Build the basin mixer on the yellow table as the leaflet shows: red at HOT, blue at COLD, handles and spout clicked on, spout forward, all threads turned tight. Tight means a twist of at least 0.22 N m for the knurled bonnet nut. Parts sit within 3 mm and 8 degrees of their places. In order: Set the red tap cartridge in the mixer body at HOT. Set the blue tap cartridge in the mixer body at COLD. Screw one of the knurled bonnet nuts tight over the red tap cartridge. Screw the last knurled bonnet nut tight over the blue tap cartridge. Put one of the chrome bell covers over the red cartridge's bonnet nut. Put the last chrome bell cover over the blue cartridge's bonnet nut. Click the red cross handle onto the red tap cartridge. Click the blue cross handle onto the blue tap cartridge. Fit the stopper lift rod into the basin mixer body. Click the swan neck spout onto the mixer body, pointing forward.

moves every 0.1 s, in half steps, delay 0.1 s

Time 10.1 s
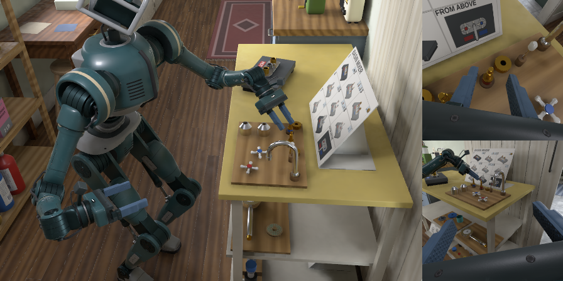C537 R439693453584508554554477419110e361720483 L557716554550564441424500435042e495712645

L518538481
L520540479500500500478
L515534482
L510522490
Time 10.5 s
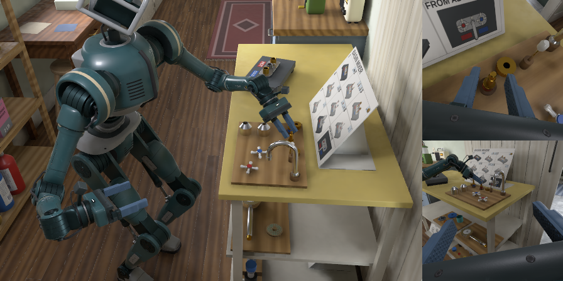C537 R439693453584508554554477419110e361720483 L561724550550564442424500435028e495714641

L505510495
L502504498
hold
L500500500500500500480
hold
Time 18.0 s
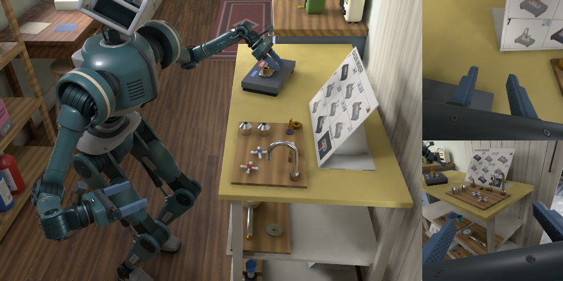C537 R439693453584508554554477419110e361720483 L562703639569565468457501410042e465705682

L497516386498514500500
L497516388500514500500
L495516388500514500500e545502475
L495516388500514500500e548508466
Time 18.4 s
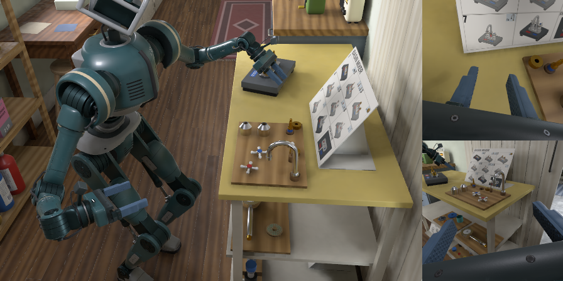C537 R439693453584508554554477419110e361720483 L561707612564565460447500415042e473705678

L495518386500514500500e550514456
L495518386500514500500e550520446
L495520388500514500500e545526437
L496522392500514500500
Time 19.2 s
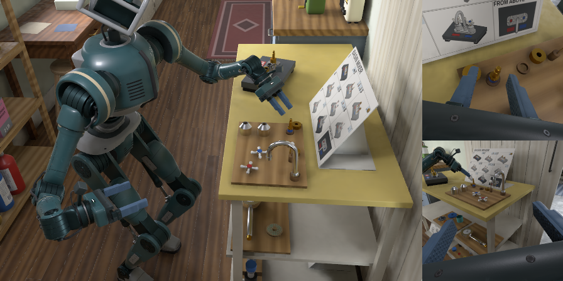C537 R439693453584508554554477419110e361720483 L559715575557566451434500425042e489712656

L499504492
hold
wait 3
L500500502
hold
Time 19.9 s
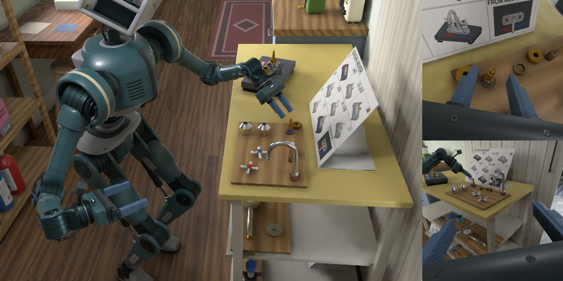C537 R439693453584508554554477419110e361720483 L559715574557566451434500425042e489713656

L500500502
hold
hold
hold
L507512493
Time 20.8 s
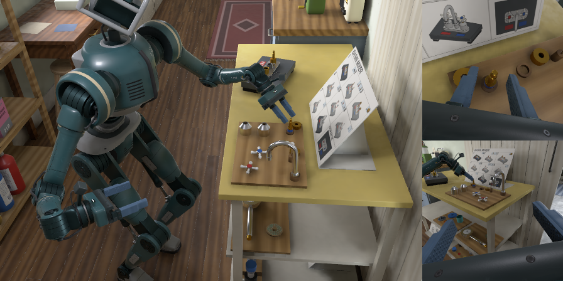C537 R439693453584508554554477419110e361720483 L563722571557566451434500425036e489715653

L512524488
hold
L502504498
hold
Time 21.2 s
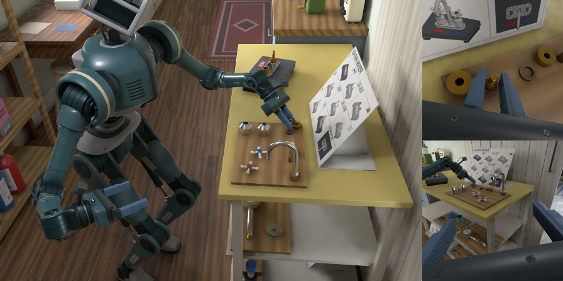C537 R439693453584508554554477419110e361720483 L564726570557566451434500425020e488716651

L500500500500500500480
hold
hold
hold
hold
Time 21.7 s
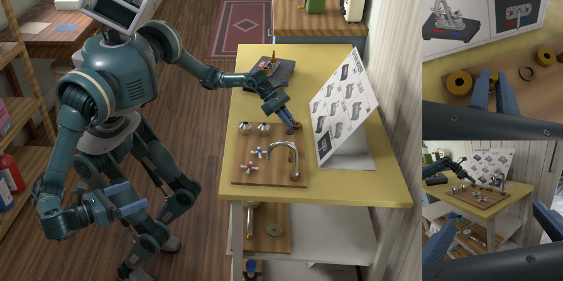C537 R439693453584508554554477419110e361720483 L564726570557566451434500425011e488716651

hold
L500484500
L499468506
L498454534500492500500
L495452566500482500500
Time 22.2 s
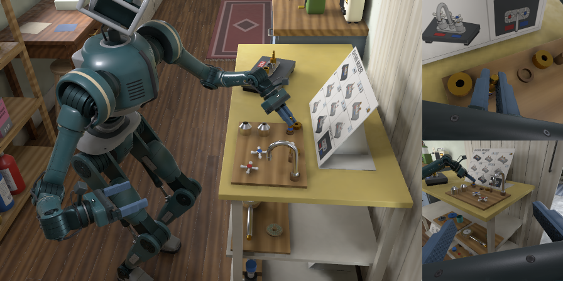C537 R439693453584508554554477419110e361720483 L564721571557566451435500424011e490714653

L491456588498476500500
L491464598500476500500e470486556
L490472604500476500500
L490476608500474500500
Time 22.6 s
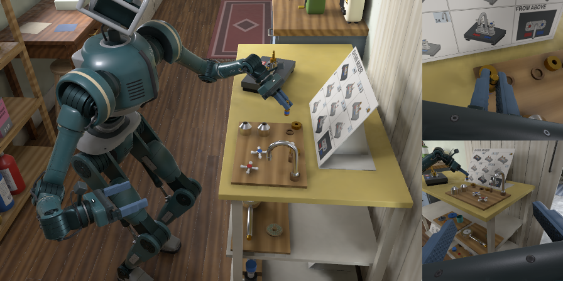C537 R439693453584508554554477419110e361720483 L562712592565565462450500414011e484710664

L490480608500474500500
L490480608500474500500
L490482608500474500500
L489482610500476502500e452498532
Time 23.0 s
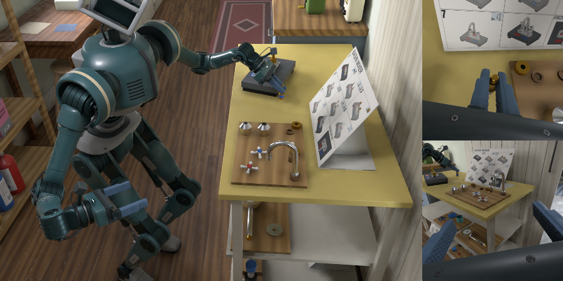C537 R439693453584508554554477419110e361720483 L560708612571565473464500407011e474707676

L489484610502476502500
L487486611502474500500
L487488611500474500500
L487490611500474500500
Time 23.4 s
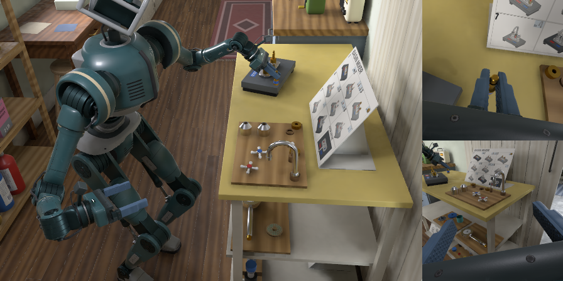C537 R439693453584508554554477419110e361720483 L558704634574565485481500402011e464708680

L487492611502474500500
L487494609500474500500
L488496605500476502500
L488500595500478502500
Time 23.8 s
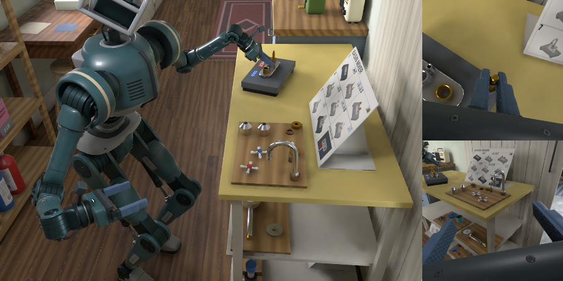C537 R439693453584508554554477419110e361720483 L555702660576565500501500400011e456710680

L490504571500482500500
L494508546502488500500
L498506522
hold
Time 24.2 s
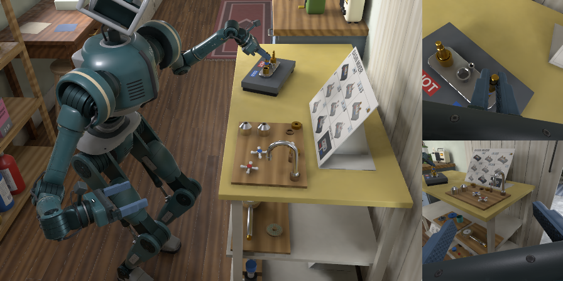C537 R439693453584508554554477419110e361720483 L554703670575566507509500400011e453711680

hold
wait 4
L498498498
hold
hold
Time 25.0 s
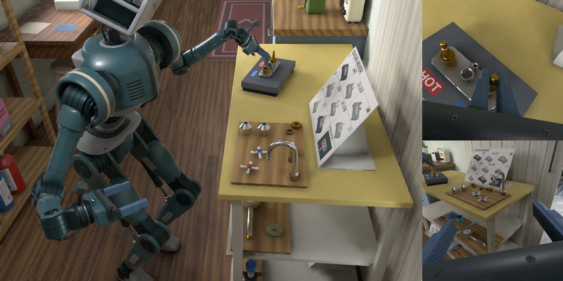C537 R439693453584508554554477419110e361720483 L553703670575566507510500400011e453711680

hold
L500504500
L500508500
L500512498
L498512498
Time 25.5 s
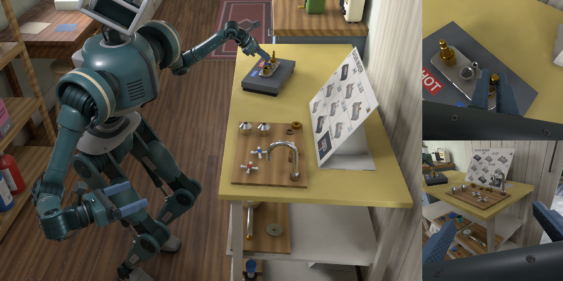C537 R439693453584508554554477419110e361720483 L554704670575566507510500400011e452712680

L498512500
L498514500
L500520500
L500526500
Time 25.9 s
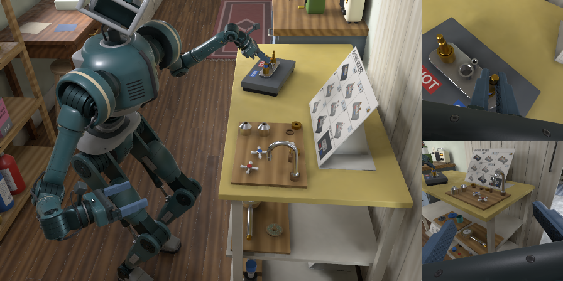C537 R439693453584508554554477419110e361720483 L553708670575566507510500400011e451713679

L500526500
L500524500
L500514500
hold
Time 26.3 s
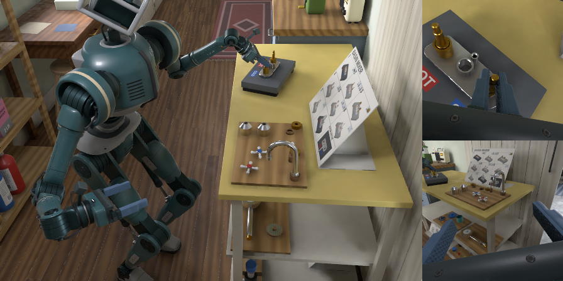C537 R439693453584508554554477419110e361720483 L553712670575566507510500400011e449714677

hold
L500502500500500500517
hold
hold
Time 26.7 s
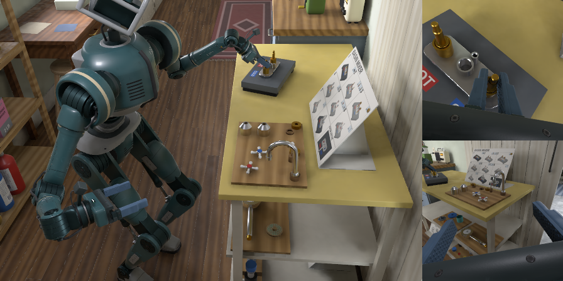C537 R439693453584508554554477419110e361720483 L553712670575566507510500400024e448715677

hold
L500486500499496504500
L498462502499492508500
L503444482497486516500
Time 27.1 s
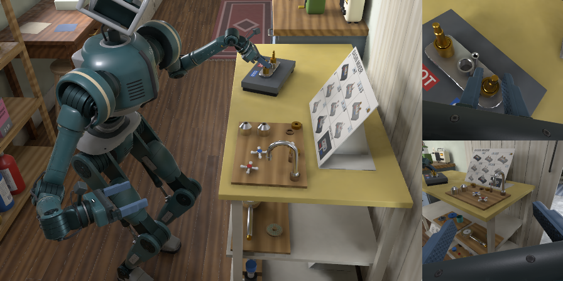C537 R439693453584508554554477419110e361720483 L553707670572569510514500401028e451713679

L511440449494482521500
L518452420494478523500e608408535
L519474402494478523500e603380536
L517492412494480521532e586370529
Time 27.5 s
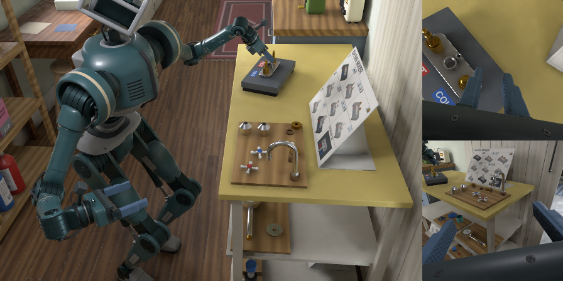C537 R439693453584508553554477419110e361720483 L556700655559579516527499404028e472695686

L512502439495486515500e555392520
L507506457496492510500e535422510
L506508463495494507500e531444499
L508506463495494507500e534454490
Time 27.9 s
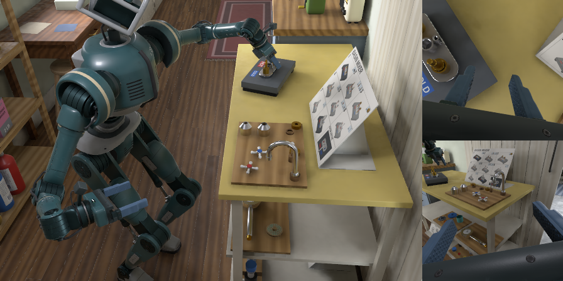C537 R439693453584508554554477419110e361720483 L558701644550585519536500407060e482676688

L507506469497494508500e531484483
L506508465496494510500e538526466
L510518439491488515500
L518524410489482518500e579566404
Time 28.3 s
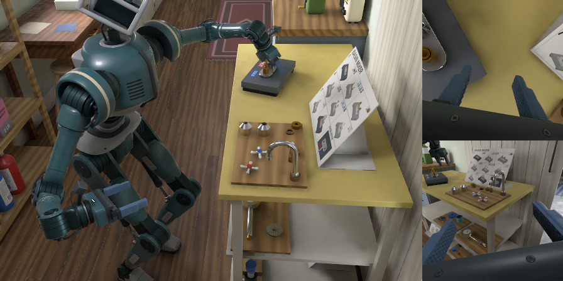C537 R439693453584508554554477419110e361720483 L559703636542589519541500409060e491680680

L521528390488480522500e583534396
L521528388488478522500e573506403
L519532390486478520500e562492409
L519536390486478520500e551484415
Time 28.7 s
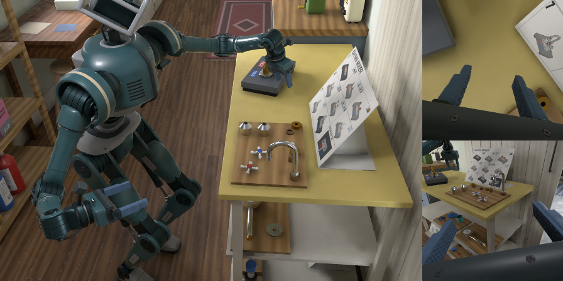C537 R439693453584508553554477419110e361720483 L564710610522596516557500418060e507684659

L519540392484478520500e544480418
L520544394482478519500e538480419
L520548398481478519500e528492420
L518548406481480517500
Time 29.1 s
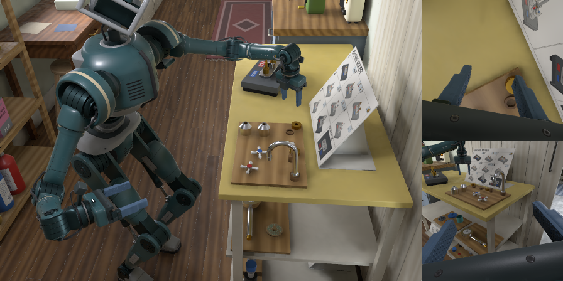C537 R439693453584508553554477419110e361720483 L568720589506600506570501429060e515680641

L512546429486484512500
L507538457488488508500
L503524480
L501510494
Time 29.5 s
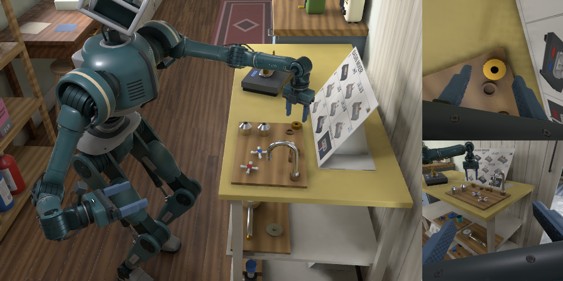C537 R439693453584508554554477419110e361720483 L570726580500600500575500434060e516682631

hold
hold
hold
hold
L502520500
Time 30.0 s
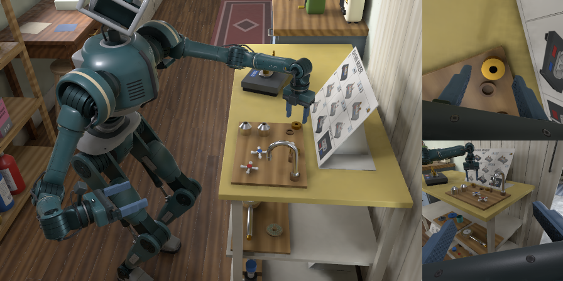C537 R439693453584508554554477419110e361720483 L570726580500600500575500434060e516683631

L504538501500500500485
L502542500
L502532500
L500518500
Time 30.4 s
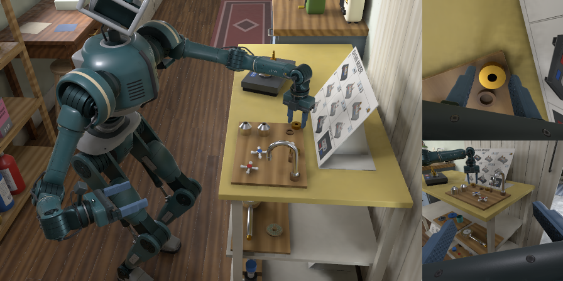C537 R439693453584508554554477419110e361720483 L570734580500600500575500434045e516685631

hold
hold
L500500500500500500480
L500500500
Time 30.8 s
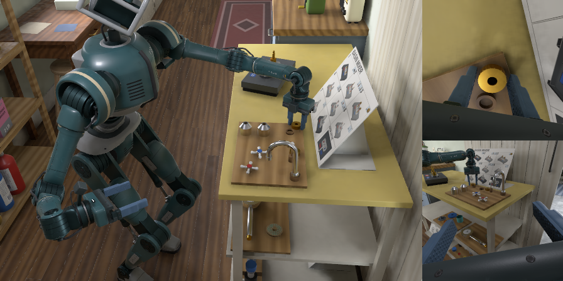C537 R439693453584508554554477419110e361720483 L570735580500600500575500434037e515686631

hold
hold
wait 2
L500494500
L499488506500498500500
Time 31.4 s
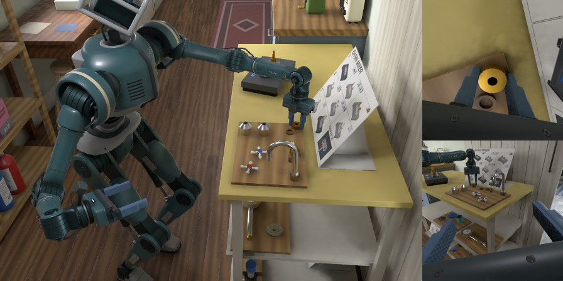C537 R439693453584508554554477419110e361720483 L570735580500600500575500434036e515686631

L499474532500486500500
L495462564500476500500
L493458588500468500500
L493458600500464500500
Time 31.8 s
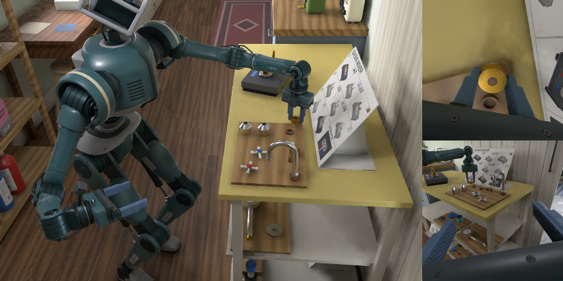C537 R439693453584508554554477419110e361720483 L569728589501600500582500443036e514684641

L492462604500464502500
L492462604500464502500
L492464606500464500500
L492466606500464500500
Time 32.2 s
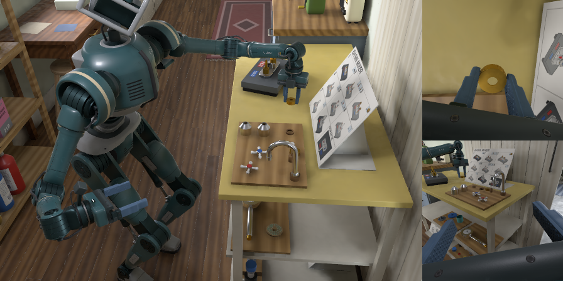C537 R439693453584508554554477419110e361720483 L568720611500600500594500467036e509680658

L492466606500464500500
L492466606500462502500
L492468606500462500500
L492470608500464500500
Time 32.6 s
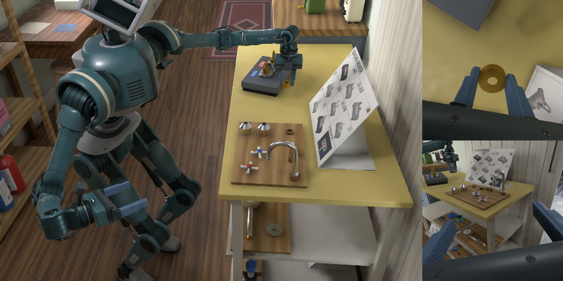C537 R439693453584508554554477419110e361720483 L566713634500600500600500493036e502675671

L492470608500464500500
L492470608500464500500
L492472606500464500500
L492472608500464500500
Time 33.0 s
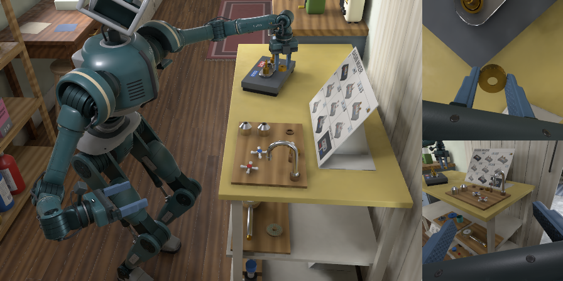C537 R439693453584508554554477419110e361720483 L565707656500600500598500520036e495669680

L492474608500464502500
L492478608502464500500
L492484604502464500500
L492490596502468500500
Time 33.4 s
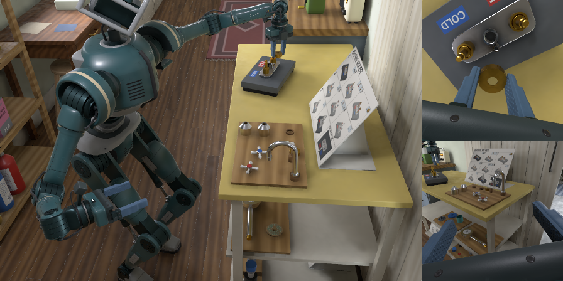C537 R439693453584508554554477419110e361720483 L563702679500600500589500545036e490665684

L494502572500476500500
L496510546500484500500
L499508520502492500500
hold
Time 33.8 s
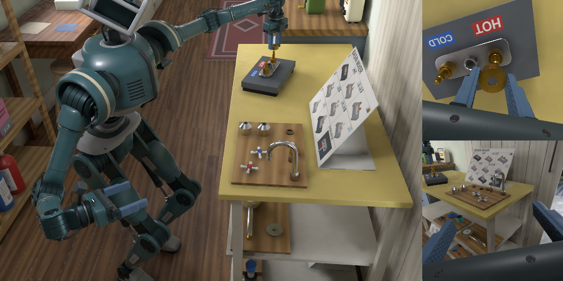C537 R439693453584508554554477419110e361720483 L562702693500600499581500559036e490664685

L500500500
hold
L500502500
L500508500
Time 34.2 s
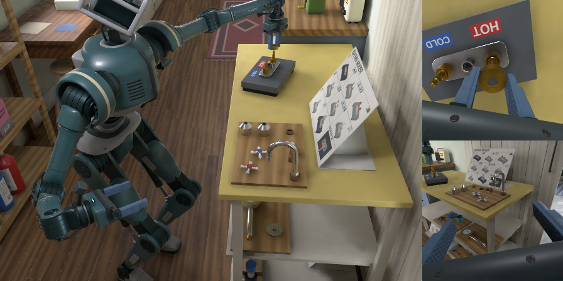C537 R439693453584508554554477419110e361720483 L562702693500600500581500559036e490664685

L500518502
L500530502
L500536500
L500540500
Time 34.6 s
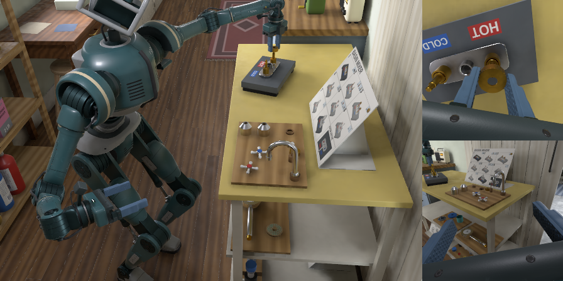C537 R439693453584508554554477419110e361720483 L562707693500600500581500559036e488665685

L500540502
L500534502
L500524500
L500518500
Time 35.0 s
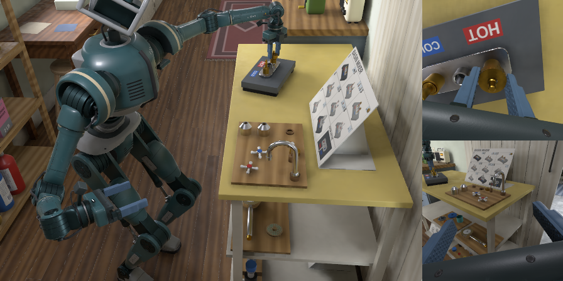C537 R439693453584508554554477419110e361720483 L562715693500600500581500559036e488666686

L500516500
hold
hold
hold
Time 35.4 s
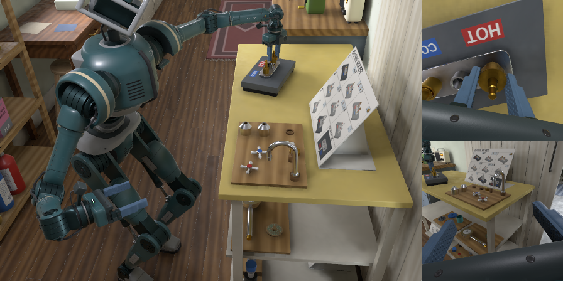C537 R439693453584508554554477419110e361720483 L562717693500600500581500559036e488666686

L502506500500522500500
L502506500500548500500
L502506498500576500500
L502506498500596500500
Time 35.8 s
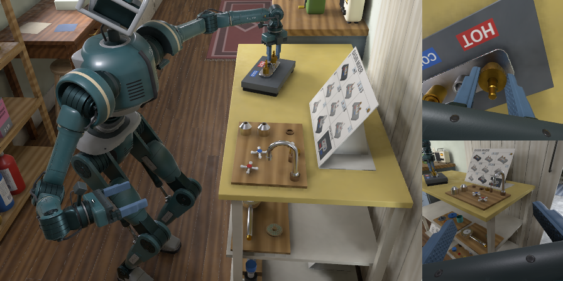C537 R439693453584508554554477419110e361720483 L562717693500600500595500532036e487666686

L502506498500608500500
L500506498500610500500
L500506498500610500500
L500506498500610502500
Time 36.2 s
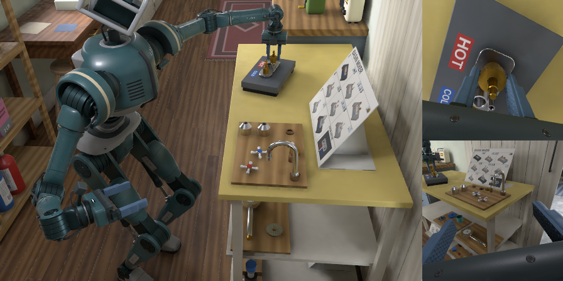C537 R439693453584508554554477419110e361720483 L562717693501600500590500457036e487665686

L500506498500610502500
L500504500500610502500
L500504500500610502500
L500504500500610502500
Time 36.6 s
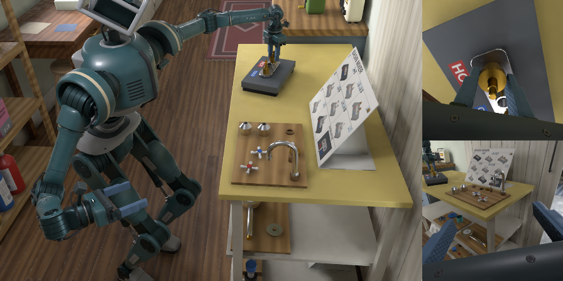C537 R439693453584508554554477419110e361720483 L562717693501600500533500406036e487666686

L500504500500610502500
L500504500500610502500
L500504500500610500500
L500504500500610500500
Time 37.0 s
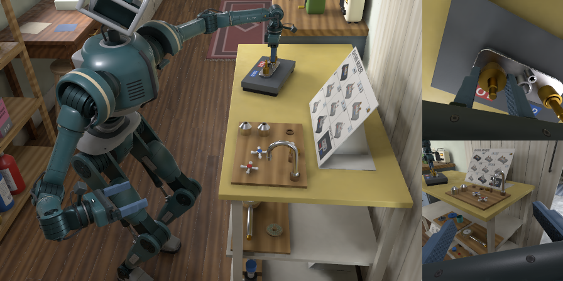C537 R439693453584508554554477419110e361720483 L562717693500600500456500410036e487666686

L500504500500610500500
L500504500502610500500
L500504502502610500500
L500504502500610500500
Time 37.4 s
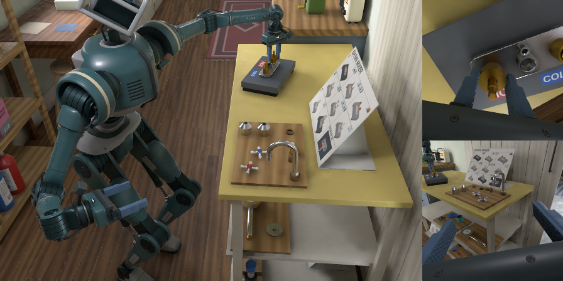C537 R439693453584508554554477419110e361720483 L562717693500600500405500468036e487665686

L500504502500610500500
L500504502502610500500
L500502502502610500500
L500502500500610500500
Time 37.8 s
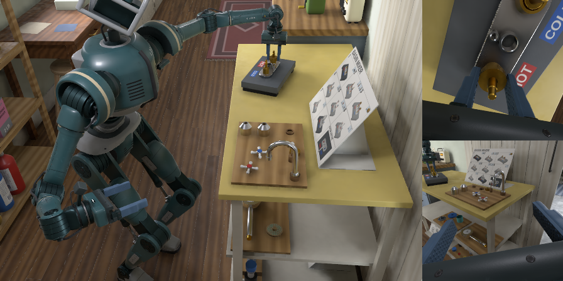C537 R439693453584508554554477419110e361720483 L562717693500600500410500544036e487665686

L502502500500610502500
L502502500502606502500
L502502500500588500500
L502502500500560500510
